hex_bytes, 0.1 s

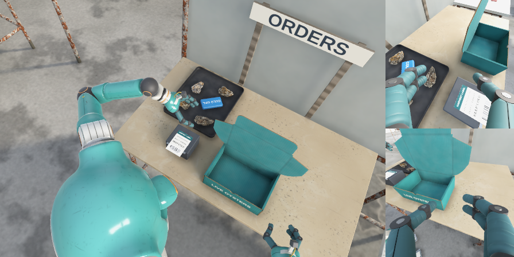R 366 1027 193, 15 50 85, 98 0 -18, 50, tips 0 -34 145, 12 33 147, -12 33 147. L 53 1033 669, 74 66 -8, -12 1 -99, 90, tips 0 54 146, 12 -53 147, -12 -53 147. Base. Camera 2031, 5 86 50, 100 -5 0

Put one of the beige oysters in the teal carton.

8008008008008008009A980080080080080080080080080080B74688281C7E27F55E28007B780080082A80080081C800800800800
